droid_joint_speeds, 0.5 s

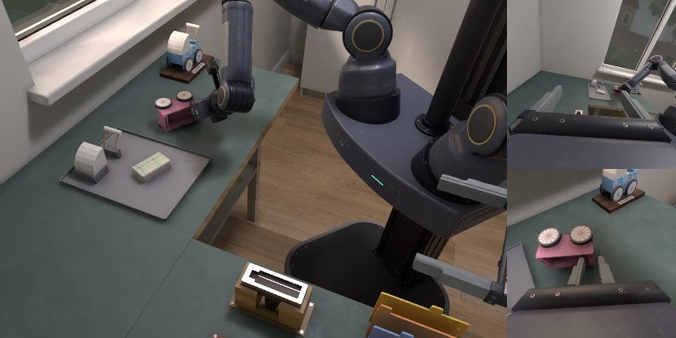R joints 36 57 30 116 65 -90 156, 415 -402 56, 12 -78 -61, -99 -15 0, 25. L joints 65 11 14 110 63 91 54, 386 329 359, 57 -82 -7, -81 -57 15, 110. Torso joints 530. Camera 721 499 724, -34 -64 -69, -89 45 3

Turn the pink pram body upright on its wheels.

[0.07, 0.05, -0.08, -0.10, -0.11, 0.10, -0.04, 0.78, 0.00, 0.00, 0.00, 0.00, 0.00, 0.00, 0.00, 0.00, 0.000]
